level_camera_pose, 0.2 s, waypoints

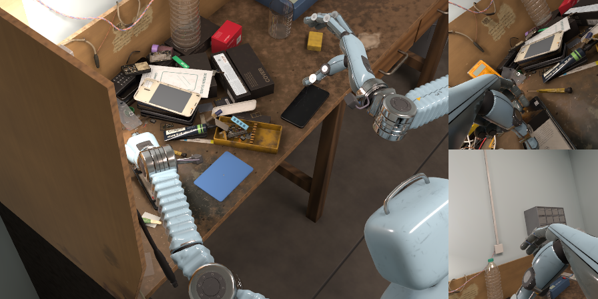R 184 1011 1046, -79 53 32, 7 -43 90, 108, tips 16 23 126, 25 155 127, 7 155 127, -11 156 122, -28 156 103. L -176 1344 992, 4 100 -8, 40 -9 -91, 69, tips 16 -47 128, 26 -132 128, 8 -132 128, -9 -63 72, -21 -61 62. Camera 2145, 0 79 61, 100 0 0
R546753512421553532507457590108t500500500i500500500m500500500r500500500l500500500 L456836498504600492540491409069t500500500i500500500m500500500r500500500l500500500

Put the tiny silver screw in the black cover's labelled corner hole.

L456836498503600493540492409068i500501499m499501499l501500500
